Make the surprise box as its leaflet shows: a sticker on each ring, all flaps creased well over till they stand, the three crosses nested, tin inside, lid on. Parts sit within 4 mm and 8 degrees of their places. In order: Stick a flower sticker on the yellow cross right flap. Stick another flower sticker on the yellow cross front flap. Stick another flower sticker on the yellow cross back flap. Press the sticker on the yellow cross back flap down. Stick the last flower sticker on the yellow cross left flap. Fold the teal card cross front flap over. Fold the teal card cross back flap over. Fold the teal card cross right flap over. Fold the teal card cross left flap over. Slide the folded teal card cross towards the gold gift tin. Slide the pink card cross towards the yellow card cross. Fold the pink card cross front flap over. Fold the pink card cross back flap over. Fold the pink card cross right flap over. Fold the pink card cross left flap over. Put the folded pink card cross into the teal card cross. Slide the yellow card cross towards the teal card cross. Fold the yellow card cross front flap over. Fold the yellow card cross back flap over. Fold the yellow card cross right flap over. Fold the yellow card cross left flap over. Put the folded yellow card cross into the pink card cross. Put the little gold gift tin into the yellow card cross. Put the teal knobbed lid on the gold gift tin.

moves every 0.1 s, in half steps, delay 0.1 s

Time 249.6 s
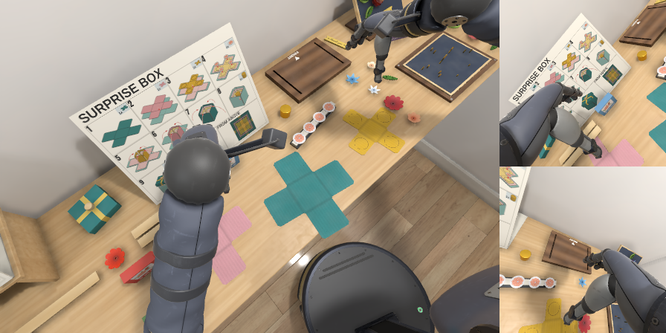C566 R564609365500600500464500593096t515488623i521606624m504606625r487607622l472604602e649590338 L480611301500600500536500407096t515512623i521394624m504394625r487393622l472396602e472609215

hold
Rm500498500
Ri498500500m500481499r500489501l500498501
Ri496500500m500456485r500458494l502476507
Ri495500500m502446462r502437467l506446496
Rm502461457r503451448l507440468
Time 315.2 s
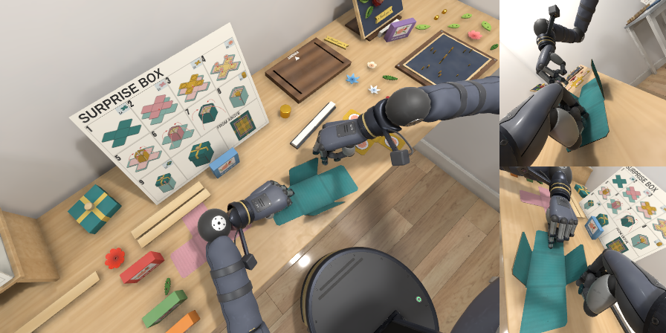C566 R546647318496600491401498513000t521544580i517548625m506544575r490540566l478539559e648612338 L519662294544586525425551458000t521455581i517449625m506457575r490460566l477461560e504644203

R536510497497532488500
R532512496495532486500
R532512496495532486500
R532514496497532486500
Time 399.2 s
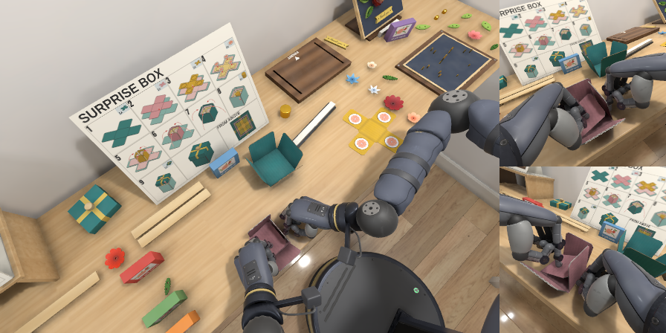C566 R518661275463589474421485560000t521544580i517548624m506544575r490540566l478539559e610619333 L506656265529589534551516415000t521456581i517451625m506457575r490460566l477461560e526649157

R506494506 L470468476488502505500
R513486513 L464468473481506511500
R519468519 L460464469481508517500
R523456518 L460464469486508521500
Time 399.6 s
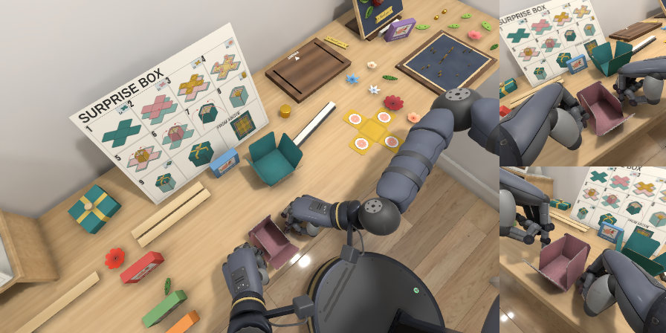C566 R519660277463589474421485560000t521544580i517548625m506544575r490540566l478539559e612618334 L499649259526593527548512413000t521456581i517452625m506457575r490460566l477461560e518643156

R515468513 L475476482
R504490504500500500500 L492492495498502504500
Re496494502
hold
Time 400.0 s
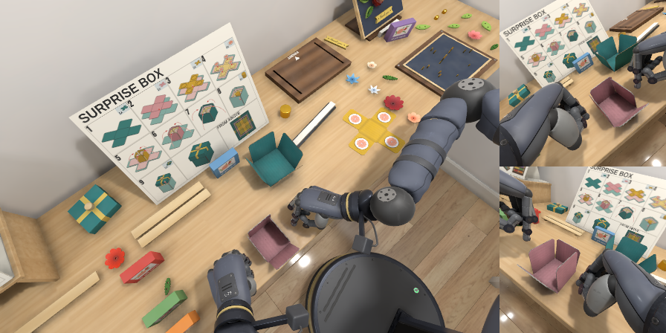C566 R522654279463589474421484560000t521544580i517548624m506544575r490540566l478539559e615614337 L493644255517596520544510411000t521456581i517452625m506457575r490460566l477461560e513638155

hold
Ri500501500
Rt500500508i499509502
Rt498493528i497528505
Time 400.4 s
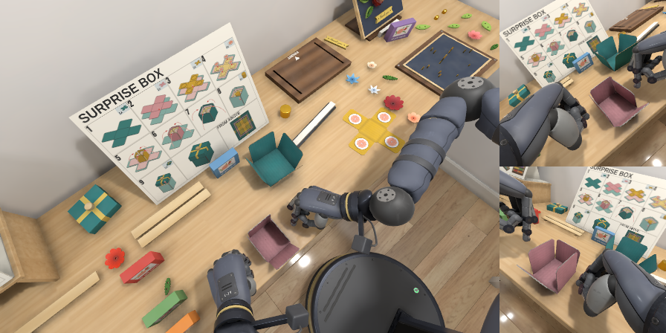C566 R522654279463589474421484560000t521544580i517547624m506544575r490540566l478539559e614613337 L493644255517597520544510411000t521456581i517452625m506457575r490460566l477461560e513638155

Rt496470542i497544503
Rt495447532i499549497
Rt496453514
Rt499474501l501500500
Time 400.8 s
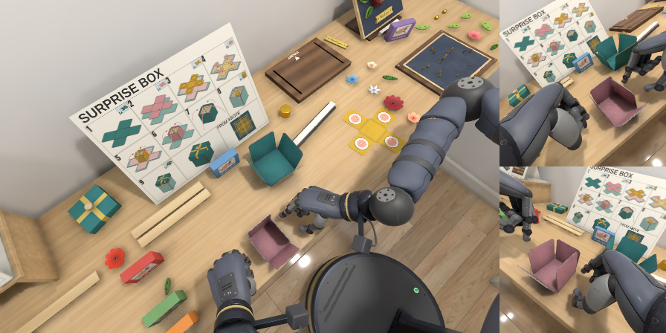C566 R522654279463589474421484560036t517516623i515589628m506544575r490540566l478539559e614613337 L493644255517597520544510411000t521456581i517452625m506457575r490460566l477461560e513638156

Rt499490498
Ri500504499
hold
R500498500500498500500t500505501i500495501 L500498498
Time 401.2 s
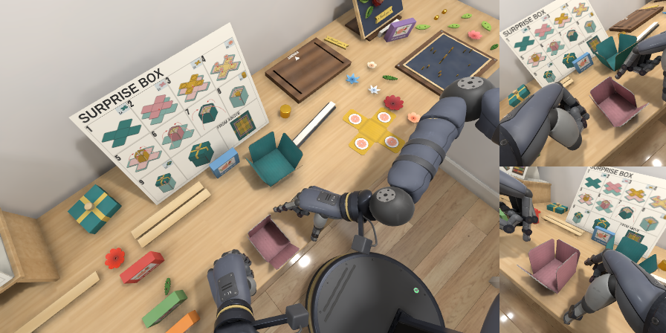C566 R522654279463589474421484560071t515488623i515604624m506544575r490540566l479539560e614613337 L493644255517597520544510411000t521456581i517452625m506457575r490460566l477461560e513639155

R500490500504490498500t500512501i500489501 L496494494500504502500
R498480500510480493500t500514501i500485501 L489490489500508504500
R496476498512476493500t500513500i500488500 L485488487500508506500
R494478498510474493500t500512500i500488500 L485488487502510506500
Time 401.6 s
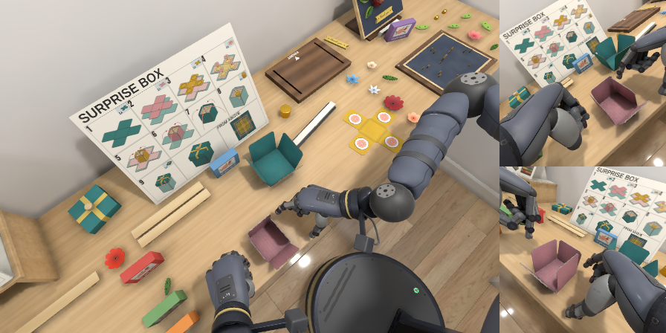C566 R522652279467591475417484553054t515499624i515593625m506544575r490540566l479539560e614610338 L492643254516597519541511409000t521456581i517452625m506457575r490460566l477461560e512637154

R496478498510474493500t500513500i500488500 L485488487502510506500
R496476498510474493500t500512500i500488500 L485488487500510506500
R496478498509476491500t500511500i500488500 L487488487500510506500
R496478498509476491500t500509500i500488500e486454507 L487488487500508506500
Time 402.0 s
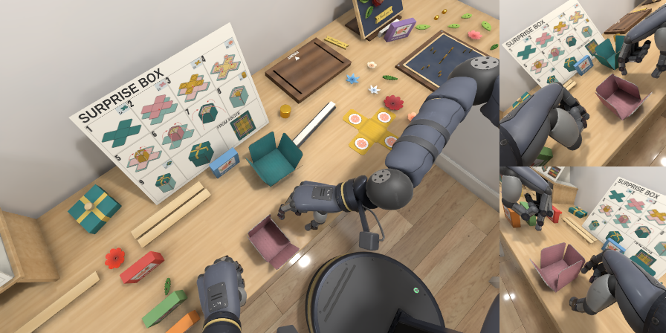C566 R521647279476594476407485534031t515515624i515577625m506544575r490540566l479539560e612602341 L489641251513597519534514407000t521456581i517452625m506457575r490460566l477461560e511635152

R496478498510474493500t500509500i500495500 L487488487502508506500
R496476498512474493500t500499500i500498500 L487488487502510506500
R496478498512474493500t501508498i501489497m500500498r500500499l500501499 L487488487500510504500
R496478498510476493500t500503500i500498500m500500499r500500499l500501500 L485488485500510504500
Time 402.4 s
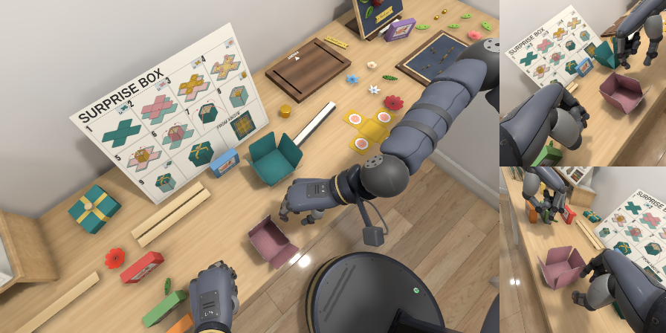C566 R521641279487597481401490512017t515523624i515567626m506544574r490540566l479539559e609591342 L486638248510598519525516405000t521456581i517452625m506457575r490460566l477461560e509632149

R494480496509476491500t501507499i501494499 L485488487500510506500
R492484495509474491500t501516495i502485495m500500498r500500497l500500498 L487488487500510506500
R489488493510474493500t500502500i500499500m500500501r500500501l501500500 L487488487500508506500
R487490493510474493500t499495502i498509502r500500501 L487488487502508506500
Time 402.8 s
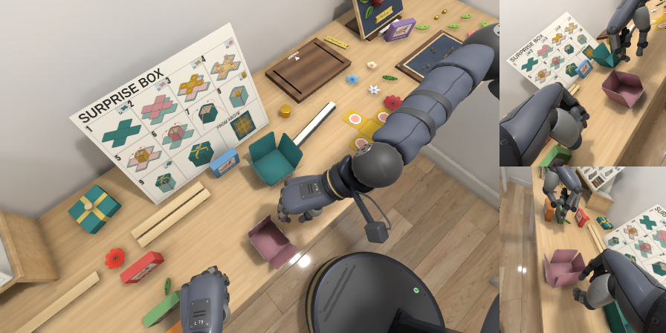C566 R520638278496599486400495494002t516533623i517557623m506543573r490540565l478539559e606586341 L483635245508598519518517403000t521456581i517452625m506457575r490460566l477461560e508630148

R485494491510476493500i498512503l500500501e469472488 L487488487502510506500
R481496489512476493500l500500501e465476487 L485490487500510506500
R481500489512474493500e465486483 L485490487500510504500e496490498
R483504489510474493500 L487488487500510504500e496496496
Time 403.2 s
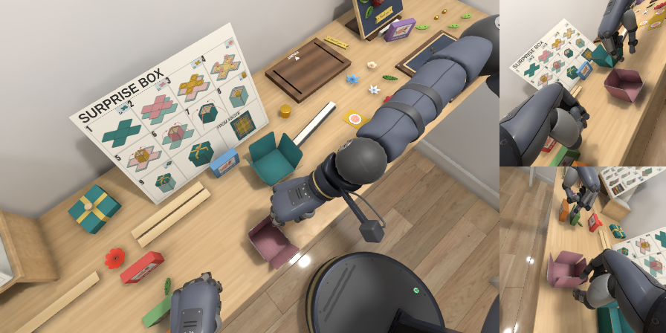C566 R517636277503600494403501475011t515529624i515565625m506544574r490540566l479539559e600580338 L479633242504598520510519402000t521456581i517452625m506457575r490460566l477461560e507628146

R483508491510476493500 L487488487500510506500
R485510493510476493500 L487488487502508506500
R489516493510474493500 L487488487502508506500
R492518495510476493500 L487490487500510506500
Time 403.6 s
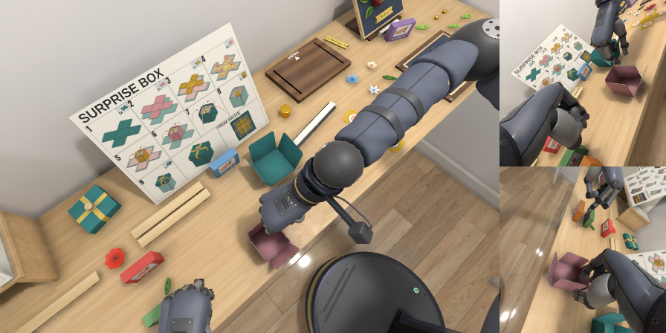C566 R513638275508600503410509457011t515528625i515565625m506544574r490540566l479539560e593579335 L476630239502598520503520402000t521456581i517452625m506457575r490460566l477461560e506626145

R496510496506486496500 L491492493
hold
hold
hold
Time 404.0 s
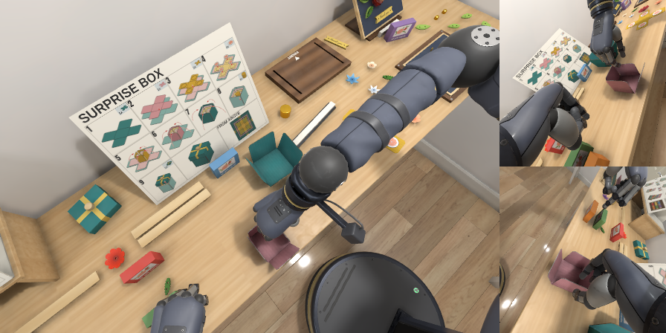C566 R512641274511599509416514447011t515528625i515565625m506544574r490540566l479539560e589580332 L474629237500598521498521402000t521456581i517452625m506457575r490460566l477461560e506625145

R500500500
R500502500
R500510502
R502520502
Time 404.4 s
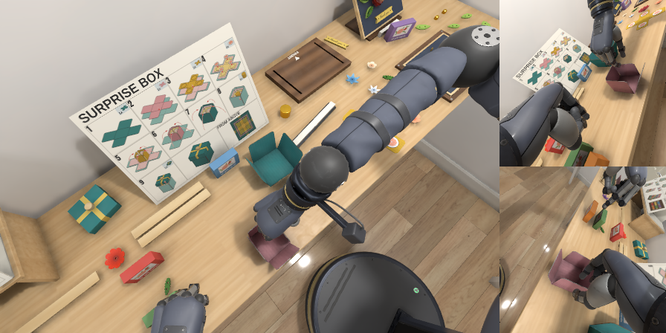C566 R512641274511599508416514448011t515528625i515565625m506544574r490540566l479539560e589581332 L474629237500598521498521402000t521456581i517452625m506457575r490460566l477461560e506625145

R502524500
R502524500
R500524500
R500522500e500504500
